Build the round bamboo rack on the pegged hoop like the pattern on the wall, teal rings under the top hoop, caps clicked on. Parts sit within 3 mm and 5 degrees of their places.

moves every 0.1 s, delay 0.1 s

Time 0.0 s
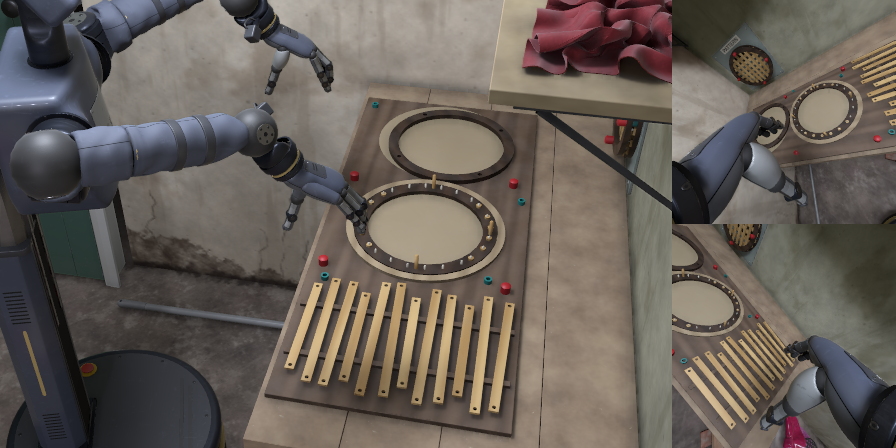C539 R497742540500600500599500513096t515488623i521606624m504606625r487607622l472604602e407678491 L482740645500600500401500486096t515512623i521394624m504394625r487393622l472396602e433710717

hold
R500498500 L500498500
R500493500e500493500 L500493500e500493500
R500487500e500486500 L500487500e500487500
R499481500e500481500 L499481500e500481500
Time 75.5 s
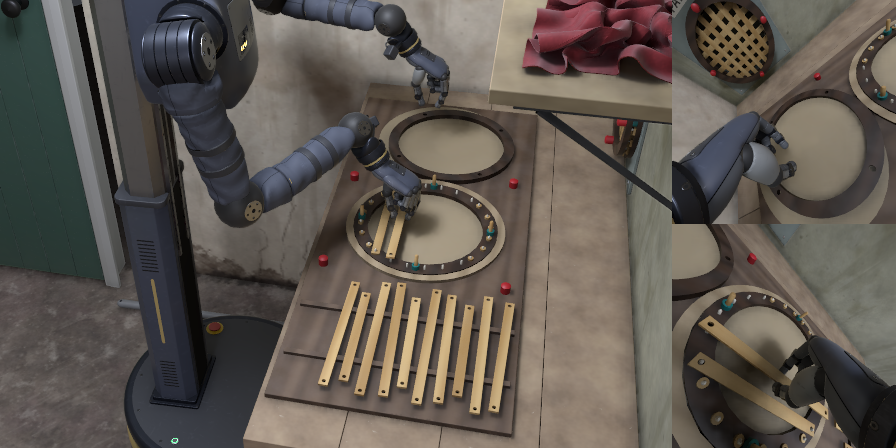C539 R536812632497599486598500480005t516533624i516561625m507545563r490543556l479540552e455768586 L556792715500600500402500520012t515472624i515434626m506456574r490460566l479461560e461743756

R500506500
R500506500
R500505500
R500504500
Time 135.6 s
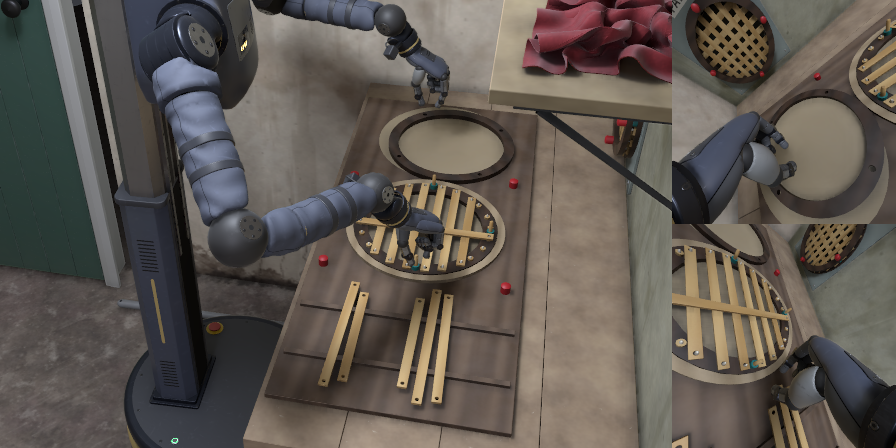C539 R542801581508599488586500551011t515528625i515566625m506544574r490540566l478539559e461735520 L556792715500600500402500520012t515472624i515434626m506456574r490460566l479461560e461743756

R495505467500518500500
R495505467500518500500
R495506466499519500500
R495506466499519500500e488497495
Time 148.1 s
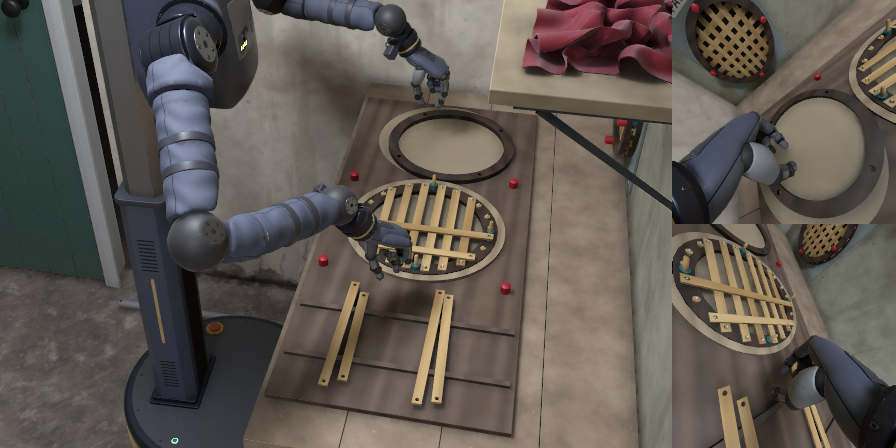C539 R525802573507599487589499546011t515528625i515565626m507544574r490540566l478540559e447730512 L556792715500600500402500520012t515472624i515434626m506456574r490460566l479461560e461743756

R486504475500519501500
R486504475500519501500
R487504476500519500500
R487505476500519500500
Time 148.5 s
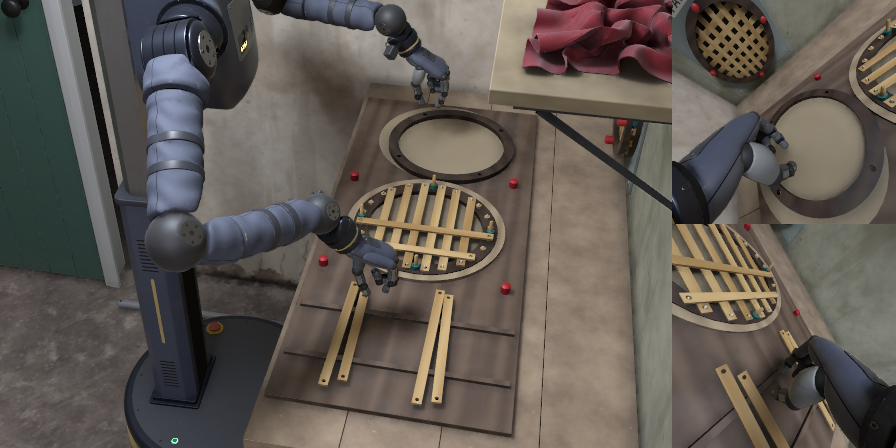C539 R520804563503599486598500519011t515528625i515565626m507544574r490540566l478540559e439728511 L556792715500600500402500520012t515472624i515434626m506456574r490460566l479461560e461743756

R487505476500518500500
R487505476500518500500
R488506479500516500500
R491508484499512501500
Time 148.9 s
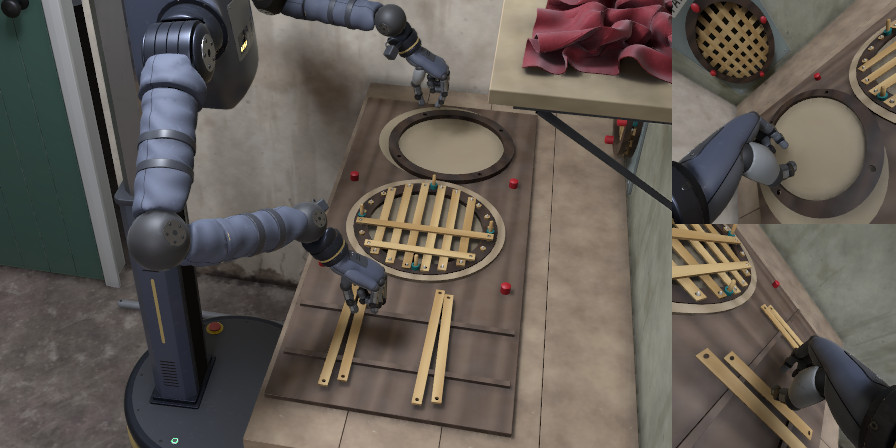C539 R515806553500599486600500494011t515528625i515565626m507544574r490540566l478540559e435727511 L556792715500600500402500520012t515472624i515434626m506456574r490460566l479461560e461743756

R494508490499508501500
R498507495500504500500
R499504498
hold
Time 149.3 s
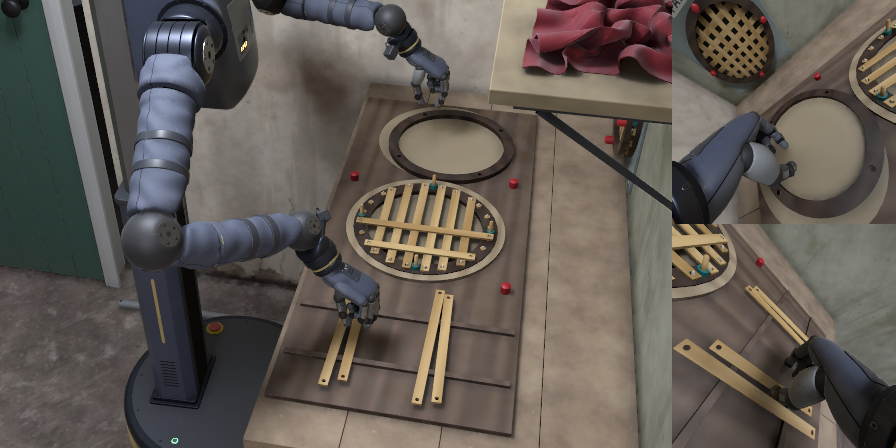C539 R512810548497599486598500481011t515528625i515565626m507544574r490540566l478540559e433728511 L556792715500600500402500520012t515472624i515434626m506456574r490460566l479461560e461743756

hold
hold
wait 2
R501504500
R501507500
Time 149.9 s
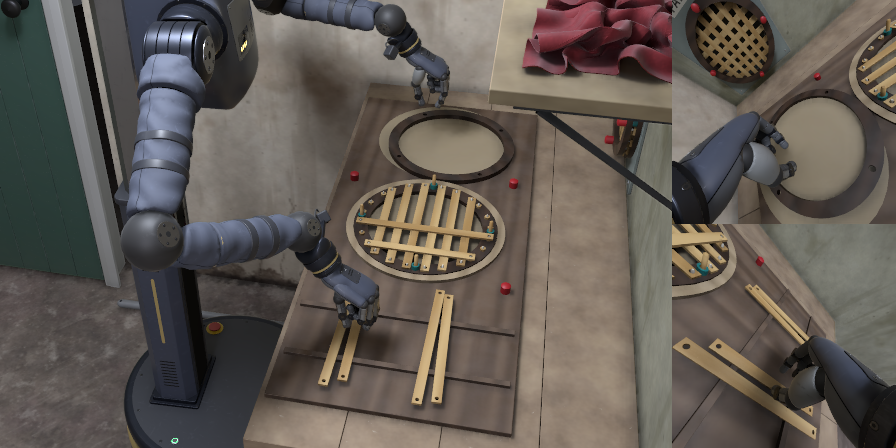C539 R512810548497599486598500481011t515528625i515565626m507544574r490540566l478540559e433728511 L556792715500600500402500520012t515472624i515434626m506456574r490460566l479461560e461743756

R499510500
R498512501
R498510500
R498507500
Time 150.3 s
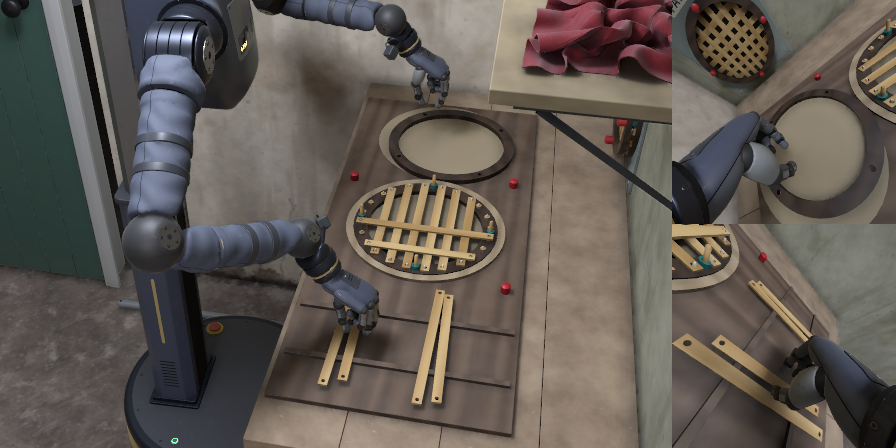C539 R511814548497599486598500481011t515528625i515565626m507544574r490540566l478540559e432731513 L556792715500600500402500520012t515472624i515434626m506456574r490460566l479461560e461743756

hold
hold
hold
Rt499506500i500494500
hold
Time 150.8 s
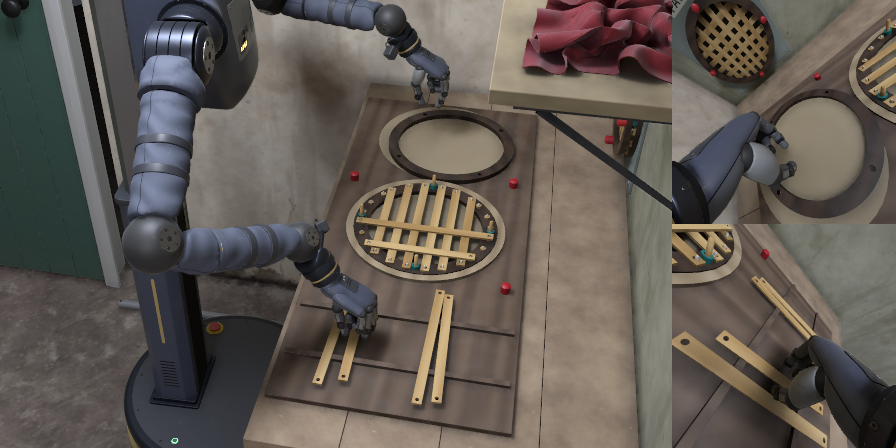C539 R511816548497599486598500481011t515528625i515565626m507544574r490540566l478540559e432731513 L556792715500600500402500520012t515472624i515434626m506456574r490460566l479461560e461743756

Rt500506500i501493500
Rt501503499i501496499
Rt501507497i501492497m500500499r500500499
Rt501511496i501488496m500500497r500500497l501500497
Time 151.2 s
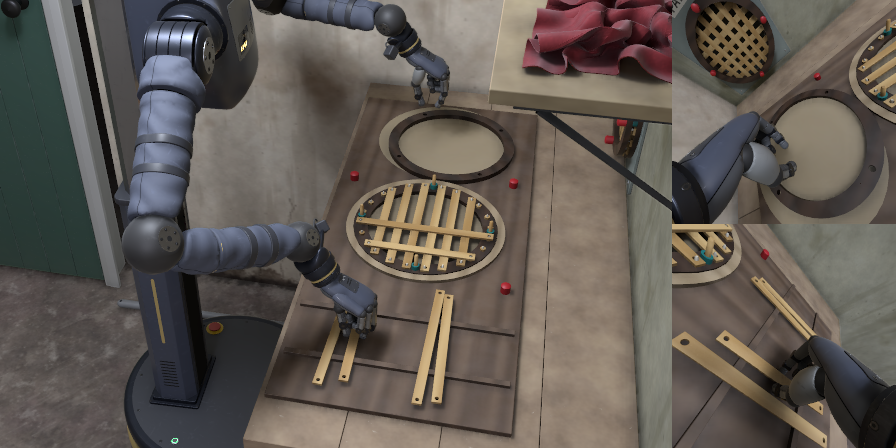C539 R511816548497599486598500481006t515531625i516561626m507544574r490540566l478540559e432731513 L556792715500600500402500520012t515472624i515434626m506456574r490460566l479461560e461743756

Rt501513496i502487496
Ri502488496m500500497r500500497
R500498500m500500497r500500497l501500498
R500495500m500500497r500500497l500500498
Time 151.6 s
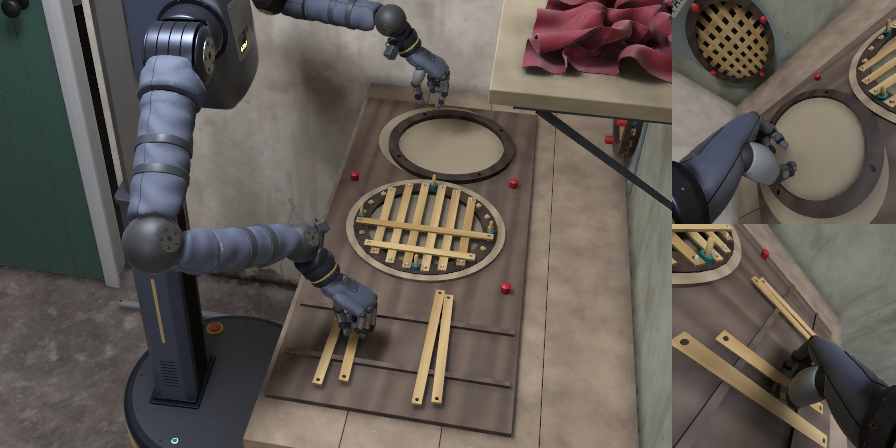C539 R511816548497599486598500481005t515532624i516560626m507544571r490540563l479540556e432731513 L556792715500600500402500520012t515472624i515434626m506456574r490460566l479461560e461743756

R500489500
R500481500m500500497r500500497l500500498e503487493
R501477502500499500500
R503476507500497500500m500500497r500501497l500501498
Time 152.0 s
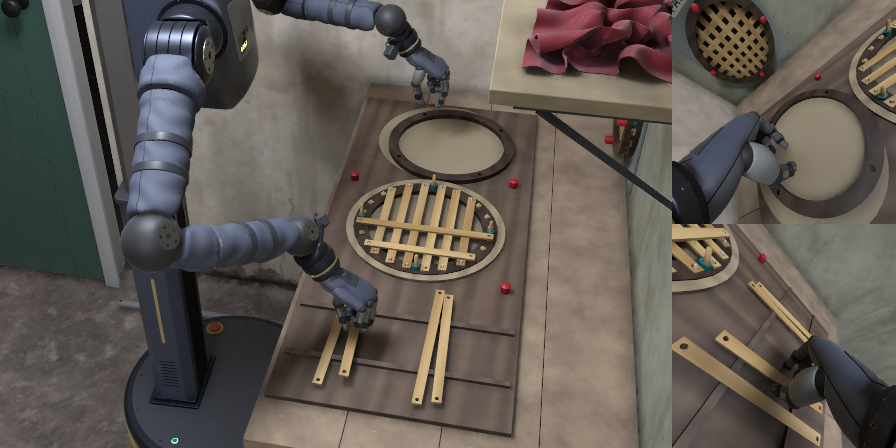C539 R511809548498599486598500481005t515532624i516560626m507544567r491540560l479540554e433727510 L556792715500600500402500520012t515472624i515434626m506456574r490460566l479461560e461742756

R505480515500494500500
R510486524500490500500m500500497l500501498
R513493532500486501500r499501499
R516497537500484500500
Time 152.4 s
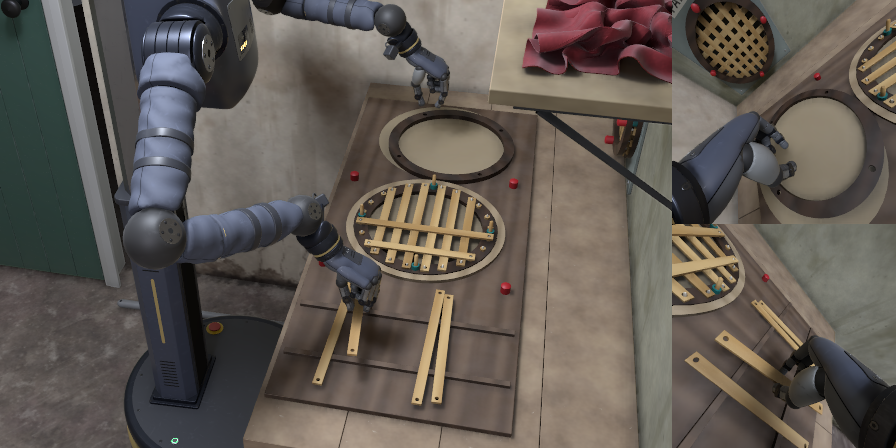C539 R514802556499599486600500493005t515532624i516560626m507544564r491541557l478541552e436728511 L556792715500600500402500520012t515472624i515434626m506456574r490460566l479461560e461742756

R517499540500483500500
R517500541500482500500m500501499r500501499l500501499
R517500541500482500500
R516500541501482500500e526513513
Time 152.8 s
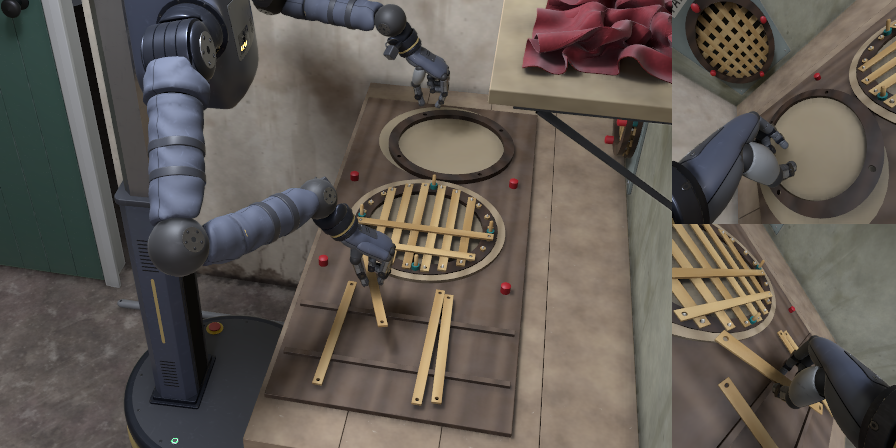C539 R521802574502599486598500519005t515532624i516560626m507545563r490542556l478541551e445737517 L556792715500600500402500520012t515472624i515434626m506456574r490460566l479461560e461742756

R517500541501482500500e528511513
R517500541500482500500e529511515
R517500541500482500500
R517499541501482499500
